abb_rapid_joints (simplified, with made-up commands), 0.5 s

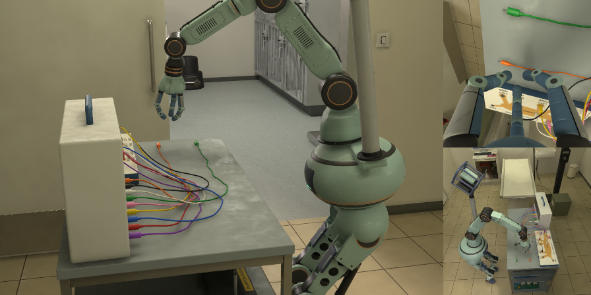R joints 3 22 92 -8 50 -82, 541 -58 131, 13 -12 -98, 12 99 -10, 23, tips 0 -19 147, 17 10 147, -17 10 147. Torso joints 272. Base. Camera 329 1868 621, 2 -95 -30, -100 -1 -1
MoveAbsJ [3.1,22.5,91.8,-7.9,50.0,-81.6], v10, fine, tool0;
g_MoveTo 23.2;
Set_thumb [0.0,-19.2,146.6];
Set_index [17.1,9.9,146.8];
Set_middle [-17.2,9.9,146.7];
Set_torso [272.3];
Set_base [0.0,0.0,0.0];

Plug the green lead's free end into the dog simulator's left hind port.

MoveAbsJ [-5.2,19.0,106.4,-37.0,48.3,-61.9], v300, fine, tool0;
g_MoveTo 23.1;
Set_thumb [0.0,-19.0,146.6];
Set_index [17.1,10.3,147.0];
Set_middle [-16.9,9.4,146.3];
Set_base [0.1,0.0,0.0];
